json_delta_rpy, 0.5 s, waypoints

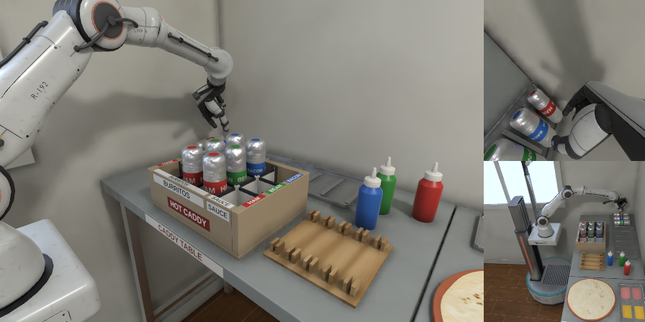R 818 272 998, 43 -6 -90, 10 100 -2, 33, tips 22 29 177, 22 104 178, 9 62 105, -14 57 93, -30 55 84. Base. Camera 96 -541 1263, 67 64 -36, 69 -73 -1

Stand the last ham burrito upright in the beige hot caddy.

{"arm": {"position": {"x": 40.1, "y": 56.4, "z": -39.1}, "rotation": {"roll": 1.3, "pitch": 1.2, "yaw": 6.6}, "thumb": {"thumb_x": 0.0, "thumb_y": -0.1, "thumb_z": 0.0}, "index": {"index_x": -0.2, "index_y": -0.6, "index_z": 0.0}, "middle": {"middle_x": 0.0, "middle_y": -0.6, "middle_z": 0.1}, "ring": {"ring_x": -0.1, "ring_y": 0.2, "ring_z": -0.2}, "little": {"little_x": 0.3, "little_y": 0.1, "little_z": 0.1}}, "base": {"forward": -0.1, "left": -0.1, "turn_left": 0.0}}
